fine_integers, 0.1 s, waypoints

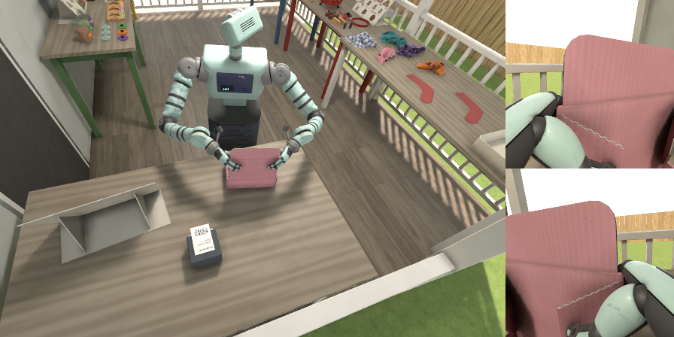R 576 24 982, -3 82 -58, 97 17 19, 27, tips 13 17 104, 18 57 105, 3 56 104. L 567 162 984, 8 -82 -57, -98 4 -19, 39, tips 12 -9 104, 17 -66 105, 4 -56 105. Base. Camera 1258 4 1839, -61 8 -79, 3 100 7
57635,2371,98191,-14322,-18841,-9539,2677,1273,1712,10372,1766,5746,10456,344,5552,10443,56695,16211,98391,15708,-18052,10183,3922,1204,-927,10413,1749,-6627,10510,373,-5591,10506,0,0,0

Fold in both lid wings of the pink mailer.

57771,2404,98279,-14420,-18874,-9647,1042,1321,2632,10213,1764,4847,10309,345,5001,10347,56966,16149,98412,15715,-18126,10236,2514,1305,-1997,10363,1749,-6179,10460,374,-5508,10409,-1,-3,-4
